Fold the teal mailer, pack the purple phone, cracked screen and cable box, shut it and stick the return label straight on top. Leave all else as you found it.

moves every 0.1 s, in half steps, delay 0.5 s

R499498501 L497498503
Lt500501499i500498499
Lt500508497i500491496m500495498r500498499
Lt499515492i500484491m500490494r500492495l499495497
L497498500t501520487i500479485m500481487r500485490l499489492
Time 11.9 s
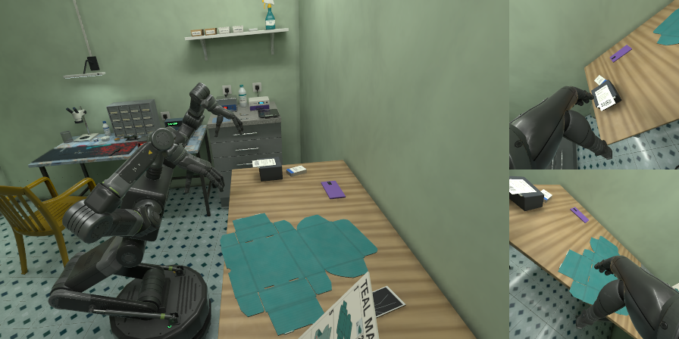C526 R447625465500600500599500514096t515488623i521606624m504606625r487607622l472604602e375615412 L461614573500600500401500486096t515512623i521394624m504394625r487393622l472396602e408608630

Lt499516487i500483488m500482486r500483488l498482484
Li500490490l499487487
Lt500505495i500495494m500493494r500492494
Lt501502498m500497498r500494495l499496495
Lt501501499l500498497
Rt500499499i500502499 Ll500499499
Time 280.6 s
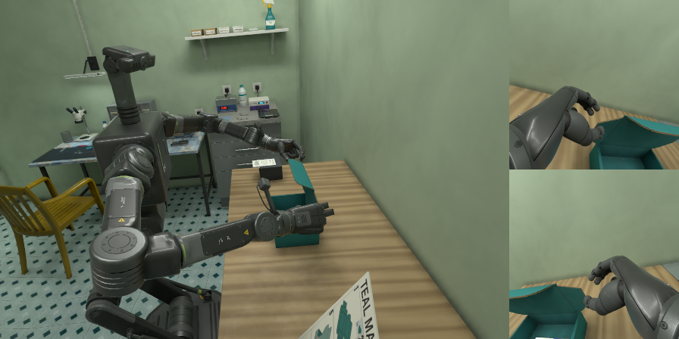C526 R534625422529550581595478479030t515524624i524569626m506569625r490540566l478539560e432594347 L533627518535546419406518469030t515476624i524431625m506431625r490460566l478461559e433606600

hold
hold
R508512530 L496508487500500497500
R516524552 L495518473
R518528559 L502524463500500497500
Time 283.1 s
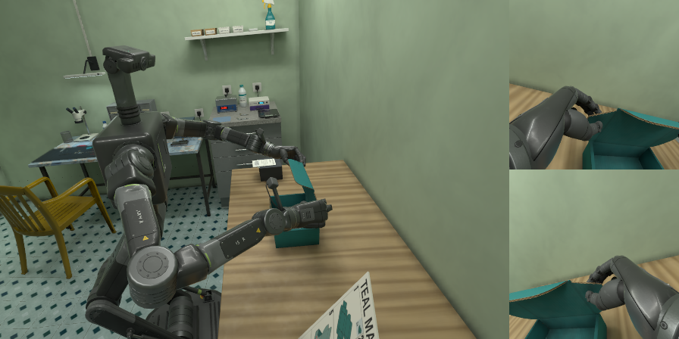C526 R539632438529546584596480478006t515535624i524555626m506557625r490540566l478539560e441613355 L534632510536546419407519469007t515465624i524444626m506441625r490460566l478461559e436614595

Rt503526488i496486494m499489493 Lt501485494i498510497m500504497r500499498l501500498
Rr500500497l501500497 Lt503475490i497513495m499508495r500500497
Ri496487494m499489494r500500497l501501497 Lt503475489i496514494m499509495r500500497l501500497
Lt503475489m499510495r500500497
Rr500500497l500500498 Lr500500497l500500498
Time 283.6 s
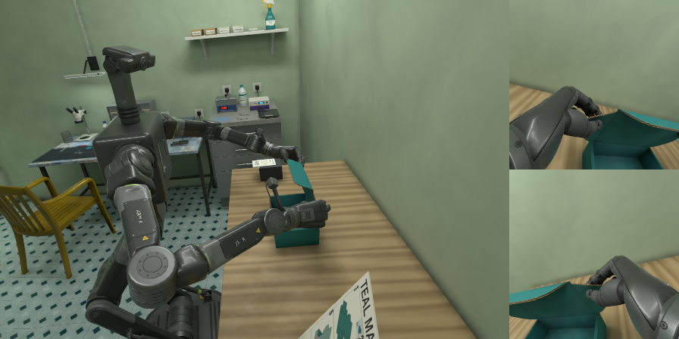C526 R539632438529546584596480478000t515538625i524551626m506553626r490540565l479539559e441613354 L534632510536546419407519469001t515463625i524447626m506447626r490460566l478461559e436614595

Rl500500498 Li495514494m500509495r500500497l500500498
Rr500501497l500500498 Lr500500497l500499498
hold
Rr500501498l500501498 Lr500499497l500499498
hold
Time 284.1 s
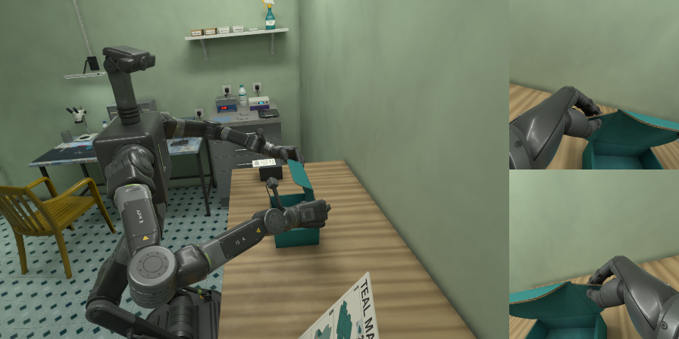C526 R539632438528546584596481478000t515539624i523551626m507552625r490540561l479540555e441613355 L534632510536546419407519469000t515460624i525448626m505448624r490460562l479461556e436614595

R494498503 L494498500
R482500507500512500500r499501499l500501499e482530505 L487500496499488499500r500499499l500499498
R468502510501524499500e465564513 L479502490499474499500
R462502513503532500500e461586526 L471502486499466499500
R466502518503536500500e468592539 L473502482497464500500r499498499
R473502522503536500500 L477500478497464500500
R478502526503534500500 L480500472497464500500
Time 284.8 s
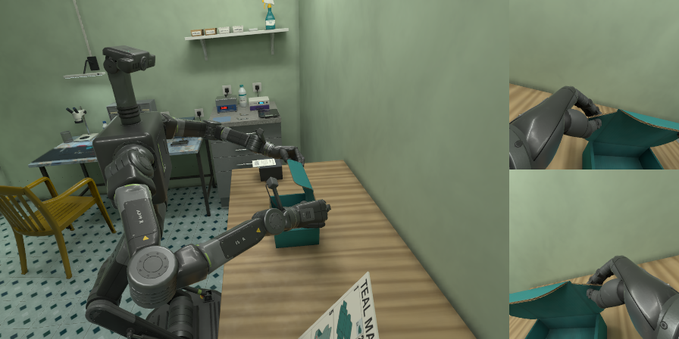C526 R539632438529546584596480478000t515539624i523551626m507552625r490541557l479541551e441613355 L534632510536546419407519469000t515460624i524448626m506448624r490459557l478459552e436615595

R478502531503534500500 L481500468499466499500e520546442
R479502536503534500500 L482498464499466499500t503477490i496516493e527540434
R481502543503534500500i496484494r500501500 L487498459497468500500
R487502548503534500500 L491500455497468500500
R488502553503532500500t502523490i497481492m499491495 L494500449497470500500i496517493m499507497
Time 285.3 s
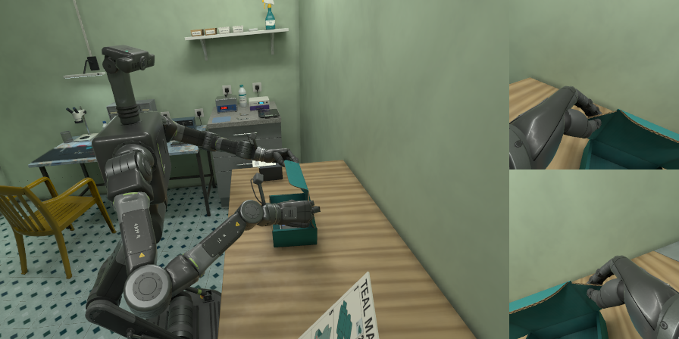C526 R533633439550545574586480454000t514540624i523551626m507553625r490542556l478541551e433630361 L530633509557545431419519445000t515460624i524448626m506447625r490457556l478458551e433629588

R487504554503530500500e519552604 L491502446499472499500
R477514544503516494500t501524489i500481493m499490495e493534562 L478512454500486494500t500475489m499509495
R464524535503502489500e464522520 L465522464500500489500
R457536525501494487500e443514490 L456532474500508486500
R456542519501492487500e440508481 L457538478500510486500
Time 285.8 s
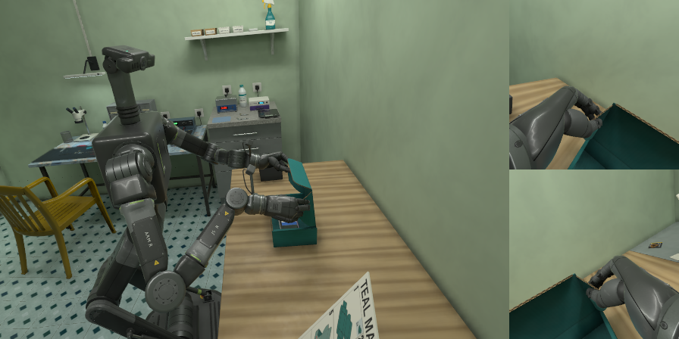C526 R530633444571544556568481429000t517539624i520554627m506551624r490543556l478541551e433650380 L527633504576544452440518422000t517461624i524445627m506449624r490457556l478458551e438639572

R462548516503490489500 L463544481501510487500
R468554513503490489500 L469548484503510489500e471516513
R473558510501492490500 L474552483503508489500e473514510
R478562512500492489500 L479554485503508489500e473514508
R483564512500492489500 L483556486503508489500e473514505
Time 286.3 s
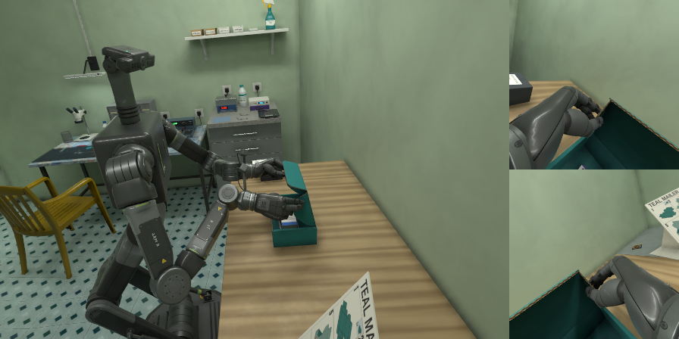C526 R524635448583537542552477417000t519542623i521559628m506555626r490543556l478541551e428658392 L521636500586537466456521413000t520458624i526439628m504447625r490457556l478458551e437646562

R487562510500494492500 L486554486504508490500e477512503
R493546510500494497500 L493538487503508494500
hold
Lt501476489m501508495
hold
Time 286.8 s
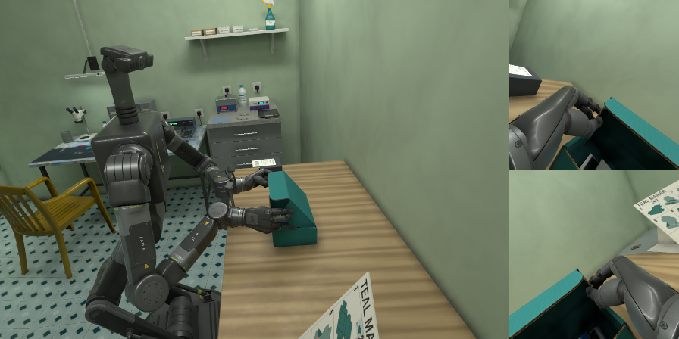C526 R515644447587524543549471418000t519541623i522558628m506554626r490543556l478541551e414659388 L513645500591525466460528413000t519459624i527439628m504448624r490457556l478458551e429650565

L503502486
R502510513501500504500 L503500489501508504500t500488496i497512497m500505498
R497508514504510507500 L503498494501510504500t499500500i499500500m499500500
R495504514507520507500 L504496499501512504500t500501500i500499500m499499500
R492502514507524507500 L504492504501512504500t500501499i500499499m500498500
R495500511506520506500 L503492506503510503500t500501499i500499499m500497500
